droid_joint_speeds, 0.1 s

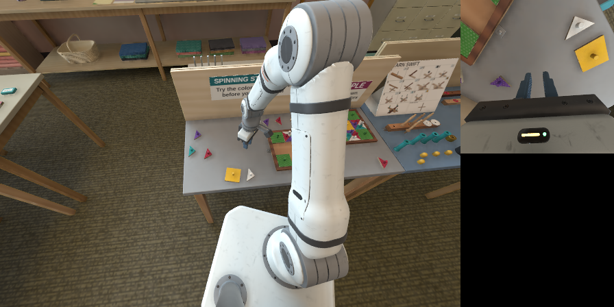R joints -28 32 119 0 29 -42, 464 210 79, 0 0 -100, -94 34 0, 22. Torso joints 539. Base. Camera -9 168 736, 52 14 -84, 25 -97 0

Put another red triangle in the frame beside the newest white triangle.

[-0.50, 0.11, -0.27, -0.13, 0.21, 0.16, 0.80, 0.000, 0.000, 0.000, 0.00]
